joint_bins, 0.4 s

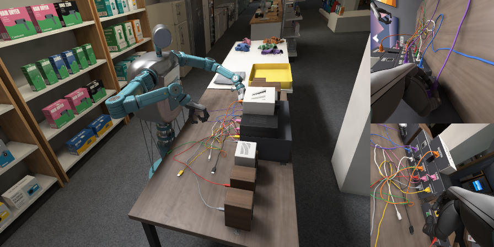R joints 112 91 -100 131 70 -62 12, 430 -376 230, 12 -25 -96, 89 46 -1, 9, tips 17 30 106, 18 64 108, 7 44 75. L joints 69 43 -80 73 109 -33 -98, 617 204 38, 58 -3 -81, 6 100 0, 2, tips 20 -34 107, 19 -57 108, 7 -46 62. Torso joints 300. Base. Camera 742 -1279 830, -34 78 -52, 94 33 -12

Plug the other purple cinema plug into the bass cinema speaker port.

128 128 128 128 128 128 128 23 128 128 128 128 128 128 128 128 128 128 127 129 126 128 127 127 0 128 128 128 128 128 128 128 128 128 128 128 128 128
